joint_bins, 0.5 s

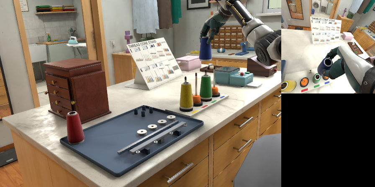R joints 63 57 65 41 -91 24, 501 -662 291, 24 25 -94, 73 -68 0, 38, tips 15 18 124, 23 72 126, 6 72 125, -10 42 56, -22 42 51. Torso joints 339. Base. Camera 65 473 416, 56 -77 -29, -82 -57 -7

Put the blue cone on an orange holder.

125 138 100 131 149 117 63 128 128 128 128 128 128 128 128 128 128 128 128 128 128 128 128 128 128 128
